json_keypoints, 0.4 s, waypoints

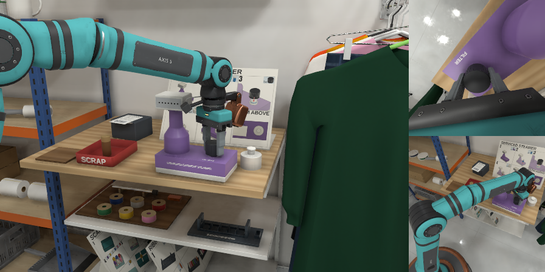R 806 -66 79, 0 0 -100, 19 98 0, 51. Camera 30 -729 443, 71 64 -30, 67 -75 -1
{"arm": {"points": [806.6, -65.8, 199.4, 799.6, -100.6, 79.4, 813.3, -31.1, 79.4]}}

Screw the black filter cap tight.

{"arm": {"points": [807.1, -66.1, 200.0, 807.7, -107.2, 80.1, 805.8, -25.2, 80.0]}}
